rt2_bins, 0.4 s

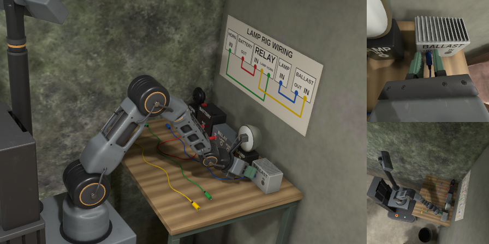R 631 -96 49, 84 -26 -48, -14 -95 28, 23. Base. Camera -417 -1026 951, 55 69 -47, 81 -57 10

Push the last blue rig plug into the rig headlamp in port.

0 111 143 148 128 130 135 157 128 128 128
